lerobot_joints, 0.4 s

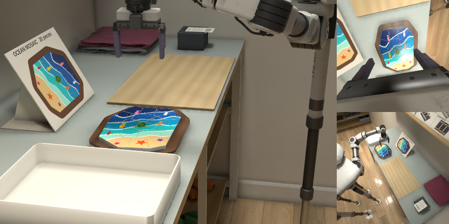R joints -55 108 76 91 72 102 70, 751 61 212, 0 0 -100, -94 34 0, 110. Torso joints 550. Base. Camera 939 1526 626, -16 -91 -37, -98 18 -2
{"j1.pos": -55.4, "j2.pos": 107.5, "j3.pos": 76.4, "j4.pos": 91.5, "j5.pos": 71.8, "j6.pos": 102.4, "j7.pos": 70.0, "grip.pos": 100, "t1.pos": 549.5, "forward.pos": 0.0, "left.pos": 0.0, "turn_left.pos": 0.0}

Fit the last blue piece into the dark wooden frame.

{"done": true}
